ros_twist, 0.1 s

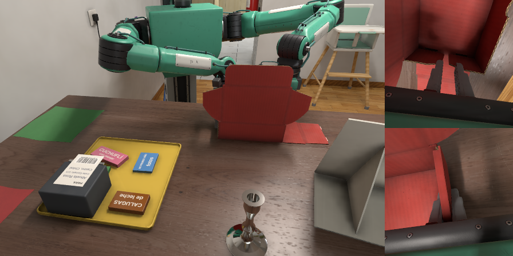R 534 24 22, 46 -19 -87, -37 -93 0, 10. L 593 223 91, 2 -1 -100, -93 36 -2, 20. Base. Camera 1264 -242 504, -82 18 -54, 23 97 -2

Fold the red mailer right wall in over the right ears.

right_twist: {linear: {x: -0.004, y: 0.002, z: 0.003}, angular: {x: 0.00, y: 0.00, z: 0.00}}
right_gripper: {position: 0.007}
left_twist: {linear: {x: 0.013, y: 0.072, z: 0.041}, angular: {x: -0.07, y: -0.08, z: 0.53}}
left_gripper: {position: 0.000}
cmd_vel: {linear: {x: 0.000, y: 0.000}, angular: {z: 0.00}}
